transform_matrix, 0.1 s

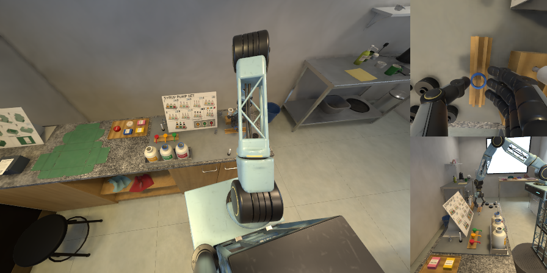R 646 -260 57, -1 0 -100, 99 -13 -1, 35, tips 0 -30 176, 30 27 178, 0 28 179, -30 26 178. Base. Camera 11 184 941, 56 -15 -81, -26 -97 0
matrix: 0.126 0.992 -0.006 0.646 0.992 -0.126 -0.001 -0.260 -0.002 -0.006 -1.000 0.057; gripper: 0.035; thumb: 0.000 -0.030 0.176; index: 0.030 0.027 0.178; middle: 0.000 0.028 0.179; ring: -0.030 0.026 0.178
base: 0.000 0.000 0.000

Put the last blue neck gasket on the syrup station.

matrix: 0.117 0.993 -0.006 0.642 0.993 -0.117 -0.001 -0.235 -0.002 -0.006 -1.000 0.088; gripper: 0.031; thumb: 0.000 -0.029 0.176; middle: 0.000 0.026 0.178
